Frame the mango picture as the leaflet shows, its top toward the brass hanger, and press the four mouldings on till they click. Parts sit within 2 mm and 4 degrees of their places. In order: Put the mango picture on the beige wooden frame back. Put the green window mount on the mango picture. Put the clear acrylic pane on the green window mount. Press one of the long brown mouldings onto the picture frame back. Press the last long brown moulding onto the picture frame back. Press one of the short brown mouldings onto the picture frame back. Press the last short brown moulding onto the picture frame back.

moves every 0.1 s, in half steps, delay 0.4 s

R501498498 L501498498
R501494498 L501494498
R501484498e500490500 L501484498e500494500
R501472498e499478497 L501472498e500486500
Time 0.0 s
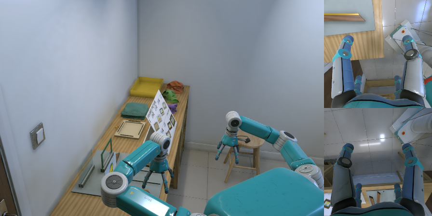C527 R596725557500600500413500450126t500427623i572500623m500572623r428500623e664697549 L506720497501600500587499549126t500573623i573500623m500427623r427500623e466677436

R501462498e501468496 L501464498e500476500
R501456496e501460496 L501456498e503464499
R501450498e499456497 L502448497e503460499
R501442498e497452498 L501442498e503458499
R501444498e498452499 L501446498e502458501
R501454498e499458497 L501454498e501462498
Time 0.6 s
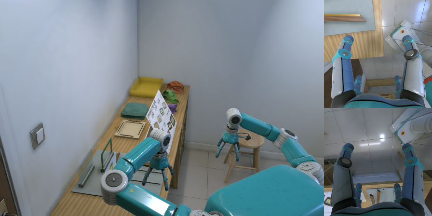C527 R596717557500600500413500450126t500427623i572500623m500572623r428500623e664690548 L506712497501600500587499549126t500573623i573500623m500427623r427500623e467671437

R501460498e501462498 L501458498e500464500
R501460498e499462497 L501460498e501464498
R501456498e499460497 L501458498e501462498
R501450498e499456497 L501450498e501458498
R501450498e499456497 L501450498e501458498
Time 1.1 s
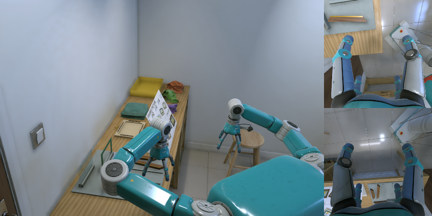C527 R596705557500600500413500450126t500427623i572500623m500572623r428500623e663678548 L506700497501600500587499549126t500573623i573500623m500427623r427500623e467660437

R501452498e498456499 L501452498e501458498
R501456498e500460500 L501456498e500462500
R501460498e501464498 L499460497e500468500
R501458498e499462497 L501458498e500464500
R499454497e498458499 L501454498e500460500
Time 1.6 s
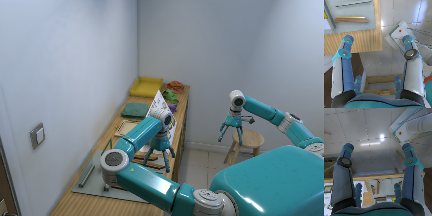C527 R596694557500600500413500450126t500427623i572500623m500572623r428500623e663666547 L506689497501600500587499549126t500573623i573500623m500427623r427500623e468649436

R501452498e498456499 L501452498e500458500
R501452498e500458500 L501452498e500458500
R501458498e500464500 L501458498e500464500
R501468498e501470498 L501468498e500472500
R501480498e501478498 L501478498e500480500
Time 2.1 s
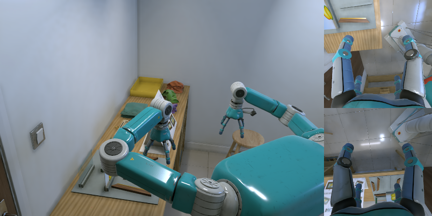C527 R596682557500600500413500450126t500427623i572500623m500572623r428500623e663655547 L506678497501600500587499549126t500573623i573500623m500427623r427500623e468639436

hold
hold
R501494498
hold
hold
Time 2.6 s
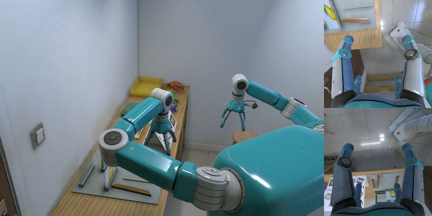C527 R596675557500600500413500450126t500427623i572500623m500572623r428500623e663649546 L506670497501600500587499549126t500573623i573500623m500427623r427500623e468632436

B500500499
B500500492
B500500479
R504496498 B500500463
B500499451
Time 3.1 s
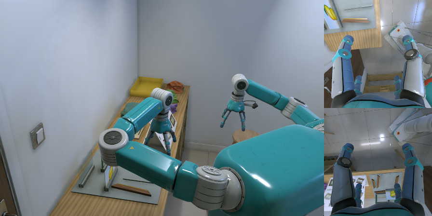C527 R596675557500600500413500450126t500427623i572500623m500572623r428500623e663649547 L506670497501600500587499549126t500573623i573500623m500427623r427500623e468632437

L503498499 B500497441
L501498503 B500495434
R502498501 B500493429
B500491428
B500488431
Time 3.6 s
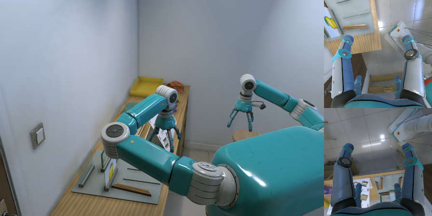C527 R613675555500600500407500463126t500427623i572500623m500572623r428500623e678649536 L515670509501600500593499536126t500573623i573500623m500427623r427500623e469632455

R500496500 B500485439
L500498500 B499483447
B498480457
B497478467
B496476477
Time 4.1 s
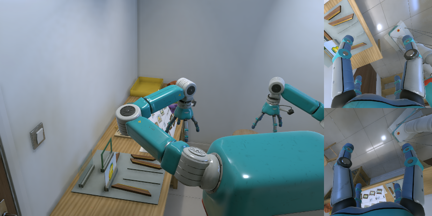C527 R643675549500600500401500487126t500427623i572500623m500572623r428500623e702649512 L536670528501600500599499512126t500573623i573500623m500427623r427500623e479632490

R498496498 L498496496 B497475487
B500474493
B506474501
B513473511
L498500504 B520473517
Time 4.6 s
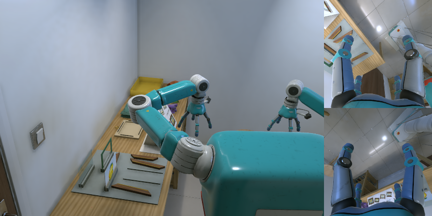C527 R656675544500600500400500500126t500427623i572500623m500572623r428500623e709649501 L548670537501600499600499499126t500573623i573500623m500427623r427500623e485632504

B527474520
R498496498 B535474521
B541475521
B547476520
B553477520
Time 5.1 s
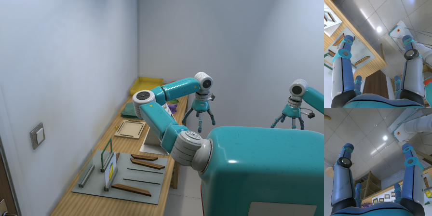C527 R661675552500600500400500505126t500427623i572500623m500572623r428500623e712649508 L552670550501600500600499494126t500573623i573500623m500427623r427500623e488632519

R500496498 B557478520
B561479520
B565480520
B567481520
B569482520
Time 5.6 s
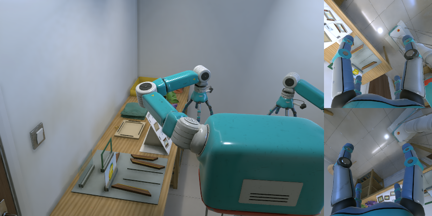C527 R663675577500600500400500505126t500427623i572500623m500572623r428500623e714649535 L554670575501600499600499494126t500573623i573500623m500427623r427500623e490632548

B570483520
B570484521
B569485521
L498496498 B567486520
B564487520
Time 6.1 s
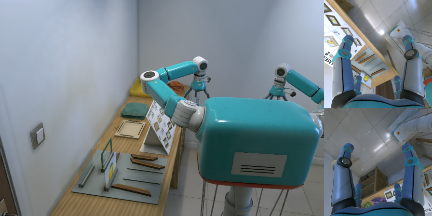C527 R666675613500600500400500506126t500427623i572500623m500572623r428500623e716649572 L558670613501600500600499493126t500573623i573500623m500427623r427500623e493632587

B561488521
B558489521
B553490521
B548491522
B542491522
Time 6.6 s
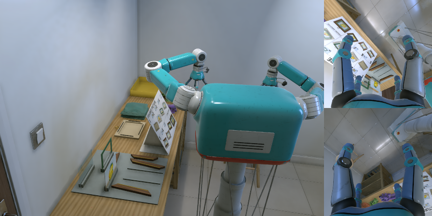C527 R670675653500600500400500507126t500427623i572500623m500572623r428500623e719649607 L561670654501600499600499492126t500573623i573500623m500427623r427500623e496632624

B535492522
B529492522
B522493523
B515493523
R498496496 B508493520
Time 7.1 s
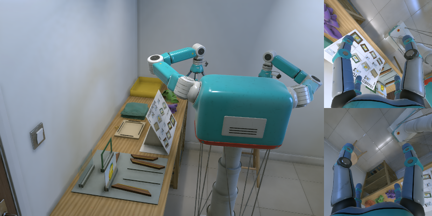C527 R672675677500600500400500508126t500427623i572500623m500572623r428500623e722649632 L563670678501600499600499492126t500573623i573500623m500427623r427500623e498632650

B504494517
L500496494 B509495520
B519496530
B528497548
R498502510 L496502510 B536498567
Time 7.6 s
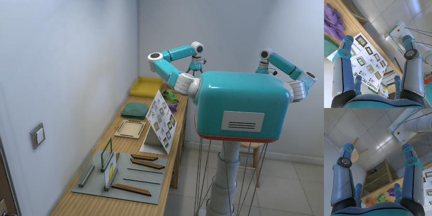C527 R669675688500600500400500504126t500427623i572500623m500572623r428500623e720649644 L561670685501600499600499495126t500573623i573500623m500427623r427500623e496632654

R494498504 B544500581
L496496496 B550504586
B555507585
B558509582
R498496499 B559511575
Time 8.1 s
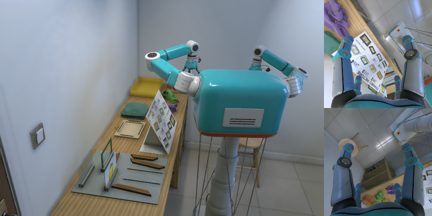C527 R658675708499600500400499493126t500427623i572500623m500572623r428500623e711649676 L550670694501600500600500506126t500573623i573500623m500427623r427500623e488632655

B557513560
B553515542
B547517535
L504496498 B541518526
R503496495 B533519516
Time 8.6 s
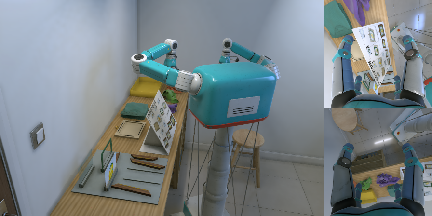C527 R610675749500600500408500460126t500427623i572500623m500572623r428500623e672649736 L514670699501600500592499539126t500573623i573500623m500427623r427500623e468632643

B524521504
R508494493 L505494496 B514522491
hold
hold
hold
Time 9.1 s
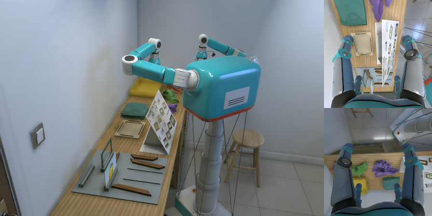C527 R576675770500600500418500443126t500427623i572500623m500572623r428500623e644649765 L491670702501600500583499556126t500573623i573500623m500427623r427500623e459632638

hold
hold
hold
hold
hold
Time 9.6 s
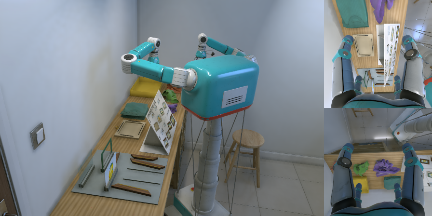C527 R581674770500600500416500446126t500427623i572500623m500572623r428500623e648649764 L493670706501600500585499553126t500573623i573500623m500427623r427500623e458632644

L500498497
Rt500501500i499500500m500499500r501500500 Lt500499500i499500500m500501500r501500500 B500500500
R492496494499496502500t500504501i494500502m500494502r506500502 L496500489500496500500t500497501i495500502m500505502r505500502
R476496482496490505500t500515504i478500505m500478505r522500505e489484502 L487504473500492500500t500492503i488500504m500512504r512500504e488484469
R451496469494484508500t500507500i493500500m500493500r507500500e478470503 L473516453500486500500t500496501i497500501m500503501r503500501e478482442
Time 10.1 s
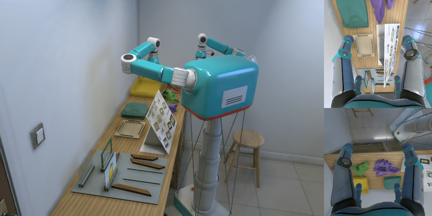C527 R580675770500600500416500446126t500427623i572500623m500572623r428500623e648649764 L493670706501600500585499553126t500573623i573500623m500427623r427500623e458632644

R427494458490476513500t500502499i500500498m500500498r500500498e459462502 L458524432500478500500t500486503i478500504m500522504r522500504
R408496449488468516500t500504497i499500496m500499496r501500496e447474498 L448534412500472500500t500501498i502500497m500498497r498500497
R397494441487464520500t500507499i494500498m500494498r506500498e426494492 L442536400500470500500t500500498i502500497m500498497r498500497
R392494437487462520500t500509499i491500499m500491499r509500499e421510486 L442538397500468500500t500502497i506500496m500494496r494500496
R394494439488464523500t500509500i489500500m500489500r511500500 L445538397500466500500t500497499i500500498m500500498r500500498
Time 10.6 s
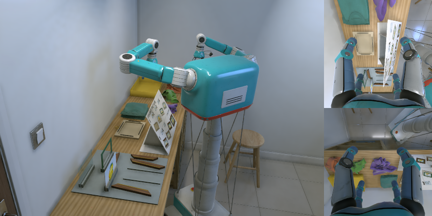C527 R573675766496600496421494439108t500438625i559500626m500559626r441500626e642643764 L489673699501600500580500560119t500567625i565500626m500435626r435500626e454630633

R392494440491464526500t500508500i488500500m500488500r512500500 L446538395499466502500t500495499i492500499m500508499r508500499
R392494440493464527500t500506500i488500500m500488500r512500500 L447538394499468502500t500493500i495500500m500505500r505500500
R392494440493464527500t500505500i488500500m500488500r512500500 L447538394500468500500t500490500i493500500m500507500r507500500
R392494440494466528500t500506500i488500500m500488500r512500500 L448538392500466500500t500488501i484500501m500516501r516500501
R395494440496468529500t500507500i488500500m500488500r512500500 L451538391500466500500t500501500i496500500m500504500r504500500
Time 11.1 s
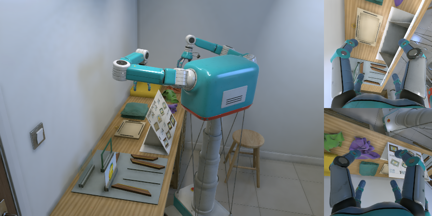C527 R541674749480596479452472417088t500448623i550500623m500550623r450500623e621645760 L472685670500600500556500583109t500562623i561500623m500439623r439500623e452629600

R397494441496468529500t500508500i488500500m500488500r512500500 L454538391500468500500t500496500i496500500m500504500r504500500
R406496448497472528500t500512500i488500500m500488500r512500500 L458538389499468502500t500495499i496500499m500504499r504500499
R422496457498478523500t500512500i487500500m500487500r513500500 L461538389499466502500t500491499
R444496468500484517500t500512500i487500500m500487500r513500500 L465538387500466500500t500491500i489500500m500511500r511500500
R464496478500490513500t500513500i487500500m500487500r513500500 L467538386500466500500t500492500i494500500m500506500r506500500e539468474
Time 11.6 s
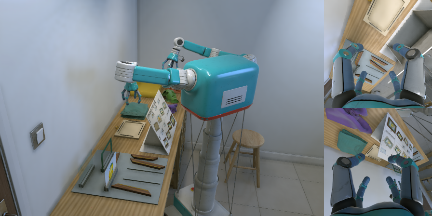C527 R512673732466587465490459409062t500458623i533500623m500533623r467500623e600647748 L458697641501600501528499596090t500553624i550500624m500450624r450500624e464617573

R480496487501494508500t500513500i487500500m500487500r513500500 L470538386500468500500t500491500i492500500m500508500r508500500e531478478
R491496496t500513499i493500499m500493499r507500499 L476538385500468500500t500489498i484500497m500516497r516500497
Rt500513499i493500499m500493499r507500499 L481536384499466502500t500497500i496500500m500504500r504500500
Rt500506498i492500496m500492496r508500496 L488536382499466502500t500495500i495500500m500505500r505500500
Rt500512493i477500486m500477486r523500486 L493538382500468500500t500497501i497500501m500503501r503500501
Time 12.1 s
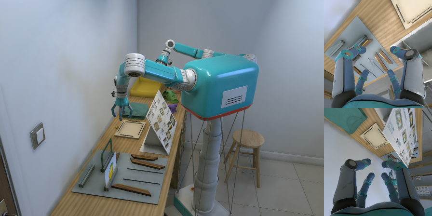C527 R497673724459581459509458409025t500477624i516500624m500516624r484500624e590646739 L448708611500600501496499600067t500540623i541500623m500459623r459500623e476606564

Rt500504500i499500500m500499500r501500500 L493538382500468500500t500495501
Rt500500502 L491538384500468500500t500490500i490500500m500510500r510500500
Rt500499503 L492536387500468500500t500491498i488500497m500512497r512500497
Rt500504498i493500496m500491496r507500496 L492532400500472500500t500482492i475500489m500525489r525500489
Rt500515491i478500485m500477484r522500485 L494528418500478500500t500496500i496500500m500504500r504500500
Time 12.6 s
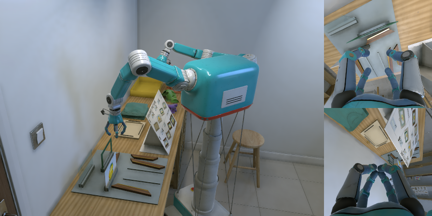C527 R497673724459581459509459409003t500491620i506500621m500507622r494500621e589646739 L444720579500600500465500594049t500531623i531500623m500469623r469500623e479604562

Rt500505498i494500497m500493496r506500497 L497526443500484500500i501500503m500499503r499500503
Rt500510495i485500491m500484490r515500491 L499522467500490500500t500503505i506500506m500493506r493500506
Rt500514491i479500485m500477484r521500485 L500514483t500500501i500500501m500500501r500500501
Rt500513492i481500487m500479486r519500487 L500504493t500488495i483500492m500517492r517500492
Rt500498501i504500502m500502501r496500502 L501500498t500499500i501500500m500500501r500500501
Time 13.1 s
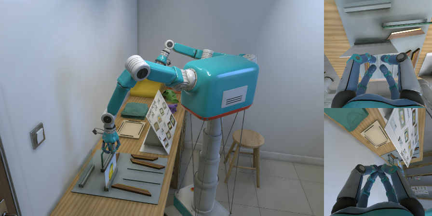C527 R497673724459581459509459409001t500493621i505500621m500507622r495500621e589646739 L442728556500600500445500584019t500518620i514500619m500486619r486500619e476611561

Rt500498502 Li504500502m500496502r496500502
Lm500491504r491500504
hold
hold
hold
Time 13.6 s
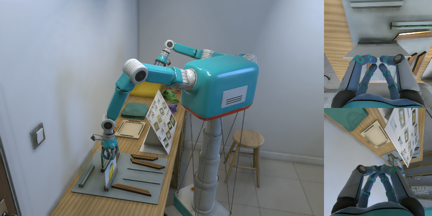C527 R497673724459581459509459409003t500491622i507500622m500508623r493500622e589646739 L441731553500600500443500582014t500515621i512500620m500488621r488500621e474614561

R501496498 L501496498
R502494497 L502494497
hold
R501494498
hold
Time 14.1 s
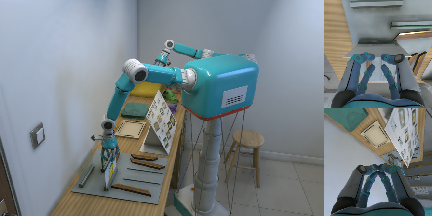C527 R497673724459581459509459409005t500491624i509500623m500509623r491500623e589646739 L441731553500600500443500582024t500519623i519500623m500481623r481500623e474613561

hold
L500512497499498502500
L498528496499496502500t500495500i496500500m500504500r504500500
L497532498i495500500m500505500r505500500
L498528499t500495500i495500500m500505500r505500500
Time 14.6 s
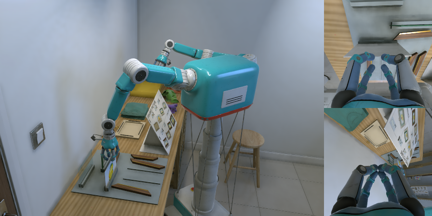C527 R497672724459581459509459409005t500491624i509500623m500509623r491500623e589646739 L442731553500600500443500582024t500519623i519500623m500481623r481500623e475613561

L501520498t500495500i494500500m500505500r505500500
L501514498t500495500i494500500m500505500r505500500
Lt500495500i494500500m500505500r505500500
L500500500t500495500i494500500m500506500r506500500
Lt500495500i494500500m500506500r506500500
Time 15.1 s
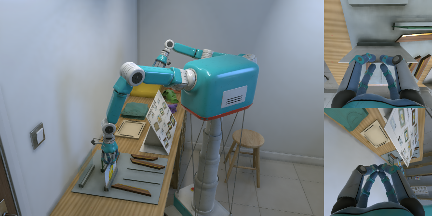C527 R497672724459581459509459409005t500491624i509500623m500509623r491500623e589646739 L441739553500600500441500581014t500513623i514500623m500486623r486500623e469619565

Lt500500499i494500499m500501499r502500499
Lt500492495i489500493m500511493r511500493
Lt500480485i472500477m500528478r528500478
Lt500470475i462500459m500539461r539500461
Lt500470473i461500456m500539458r539500458
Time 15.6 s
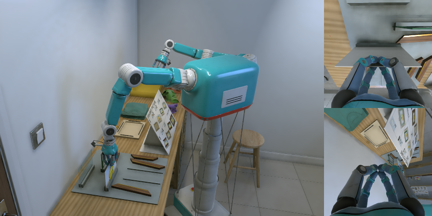C527 R497672724459581459509459409005t500491624i509500623m500509623r491500623e589646739 L441740552499600500441500581005t500508624i508500625m500490625r490500625e468620565

L501494498
L501480498t500471474
L499460502
L497434510
L494418525
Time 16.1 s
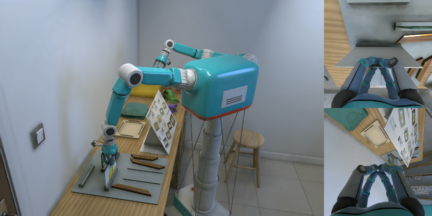C527 R497672724459581459509459409005t500491624i509500623m500509623r491500623e589646739 L441740552500600499441500581000t500506622i506500623m500493622r493500622e469620565

L485430561
L477456595497500500500
L474474613
L476480619
L488486620500500500500
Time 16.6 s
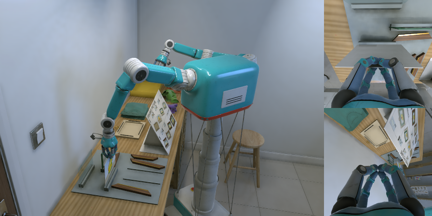C527 R497672724459581459509459409005t500491624i509500623m500509623r491500623e589646739 L440726557499600500441500581000t500506622i506500623m500493622r493500622e477609561

L498490620499500502500
L511494620
L521498620
L527502617500500500500
L533504617
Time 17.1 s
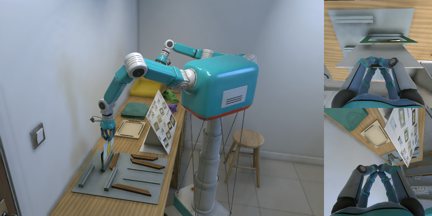C527 R497672724459581459509459409005t500491624i509500623m500509623r491500623e589646739 L435720591500600498442502581000t500506622i506500623m500493622r493500622e473609566

L538504613499500502500t500472475i461500455r538500459
L541506613
L545508613
L549508611500500500500e461564563
L551508610e464562575
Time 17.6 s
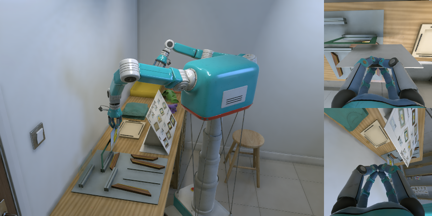C527 R497672724459581459509459409005t500491624i509500623m500509623r491500623e589646739 L443721623499600497442502582000t500506622i506500623m500493622r493500622e464621573

L551508610
L549510609499500502500
L549510609
L550510607498502499500
L548510600
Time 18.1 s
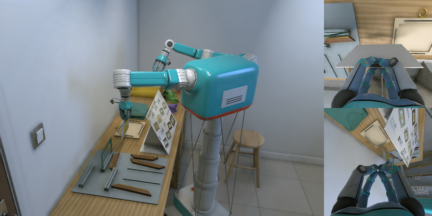C527 R497672724459581459509459409005t500491624i509500623m500509623r491500623e589646739 L455724650499600496443503582000t500506622i506500623m500493622r493500622e454638590

L539516581
L530522560
L518522536
L510520517
L505514504
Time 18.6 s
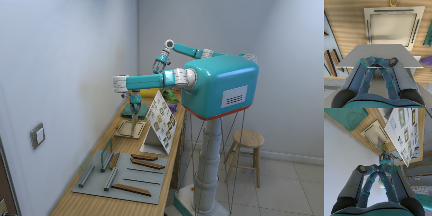C527 R497672724459581459509459409005t500491624i509500623m500509623r491500623e589646739 L468728679499600494444504583000t500506622i506500623m500493622r493500622e452653616

hold
L500498497499500502500
hold
hold
hold
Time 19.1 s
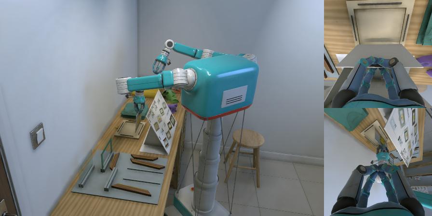C527 R497672724459581459509459409005t500491624i509500623m500509623r491500623e589646739 L471733686499600494444504582000t500506622i506500623m500493622r493500622e454658622

L503508500496502495500t500472476i461500454m501538459r538500460
L503518500494504491500
L503522500
L501518498500500497500
L501508498
